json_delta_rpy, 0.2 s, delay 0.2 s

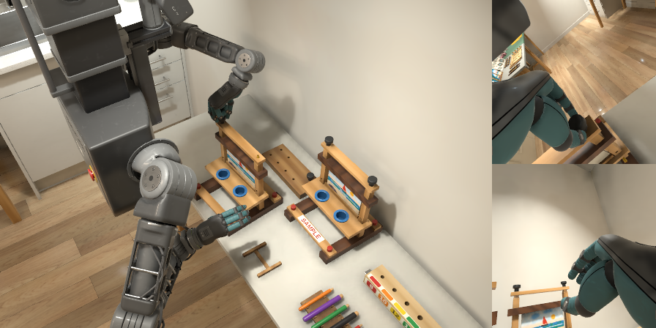R 243 -200 247, 98 8 -16, 18 -56 81, 30, tips 15 24 125, 21 69 125, 4 70 125, -13 70 122. L 369 120 314, -1 -1 -100, 100 -9 -1, 12, tips 16 -28 124, 15 -65 125, 7 -45 63, -10 -42 56. Base. Camera -153 -947 1366, 34 59 -73, 85 -52 -3

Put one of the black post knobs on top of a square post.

{"left": {"rotation": {"roll": 0.1, "pitch": 0.0, "yaw": -0.2}, "grip": 0.00}}
